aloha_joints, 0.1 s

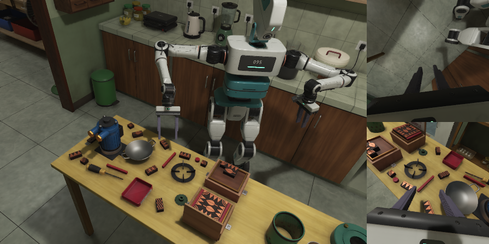R joints 80 98 -99 111 -109 33 20, 473 -490 109, 64 4 -76, 6 -100 0, 77. L joints 84 60 -82 125 -92 103 -7, 355 276 153, -4 15 -99, -95 -31 0, 36. Torso joints 357. Base. Camera 1459 -483 1056, -76 5 -65, 1 100 7
[1.466, 1.046, -1.427, 2.184, -1.607, 1.800, -0.127, 0.28, 1.396, 1.709, -1.730, 1.945, -1.902, 0.572, 0.344, 0.61, 0.357, 0.000, 0.000, 0.000]

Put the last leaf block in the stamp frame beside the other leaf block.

[1.468, 1.045, -1.427, 2.185, -1.605, 1.802, -0.126, 0.28, 1.435, 1.790, -1.781, 1.820, -1.498, 0.555, -0.191, 0.61, 0.356, 0.000, 0.000, 0.000]
